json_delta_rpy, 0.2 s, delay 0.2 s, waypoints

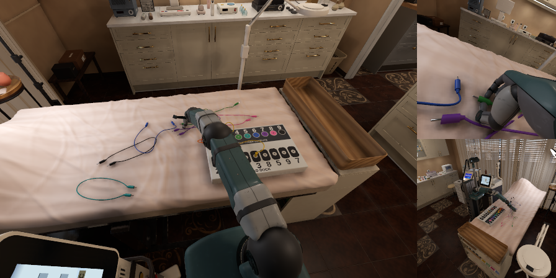R 845 130 -3, 10 32 -94, 96 -29 0, 6, tips 18 30 107, 18 58 109, 7 45 63. Base. Head -12 49. Camera 16 156 798, 64 -14 -75, -21 -98 0

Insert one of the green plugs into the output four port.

{"arm": {"position": {"x": 0.0, "y": -0.5, "z": 0.5}, "rotation": {"roll": -0.3, "pitch": 0.0, "yaw": 0.2}, "grip": 0.16, "thumb": {"thumb_x": -0.7, "thumb_y": -2.9, "thumb_z": -1.1}, "index": {"index_x": -0.8, "index_y": 9.2, "index_z": -0.3}, "middle": {"middle_x": 0.0, "middle_y": -0.8, "middle_z": 10.0}}, "base": {"forward": 0.2, "left": 0.0, "turn_left": 0.0}, "head": {"pan": 0.0, "tilt": -0.6}}
